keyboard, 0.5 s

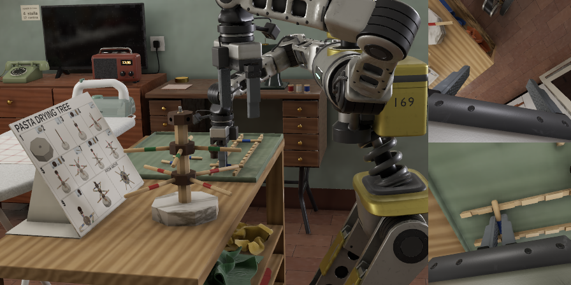R 4 566 2018, -1 100 0, 23 0 97, 9. L 36 256 1312, 0 100 0, 40 0 -92, 110. Base. Camera 1391, -1 24 97, 100 4 0

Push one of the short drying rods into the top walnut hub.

R> a1 r34 s9 q1 x8
